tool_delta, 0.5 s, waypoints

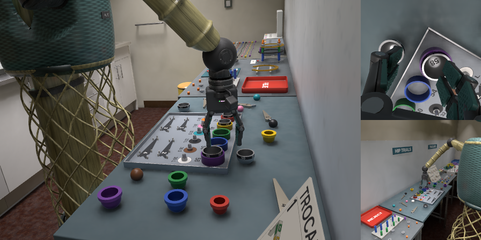R 88 351 755, 0 100 -1, -100 0 8, 70. Base. Camera 431, -3 35 93, 100 9 0

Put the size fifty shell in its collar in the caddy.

R498441508500499500500 B500500500
